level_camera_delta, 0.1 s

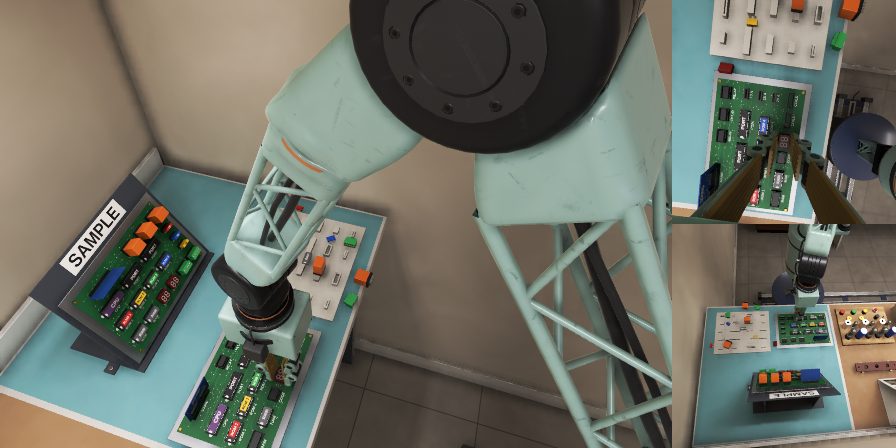R -110 864 361, 0 100 0, 95 0 -30, 24. Camera 907, -1 77 64, 100 1 0

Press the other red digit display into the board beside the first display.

R498489503501500500509
